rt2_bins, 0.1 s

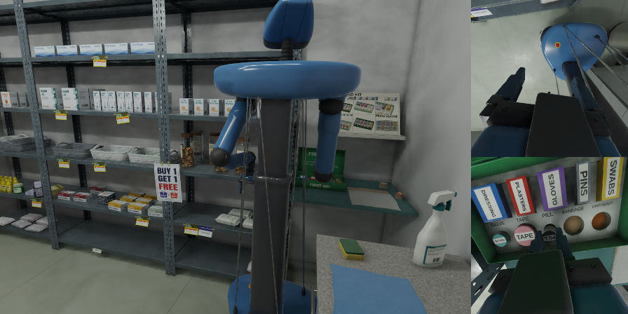R 489 -166 67, 21 3 -98, 13 -99 0, 27. L 130 210 17, 0 0 -100, -17 -98 0, 94. Base. Camera -1279 -303 594, 90 38 -23, 40 -92 2

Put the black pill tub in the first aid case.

0 128 128 126 128 128 128 189 128 128 128 128 128 128 0 128 128 128
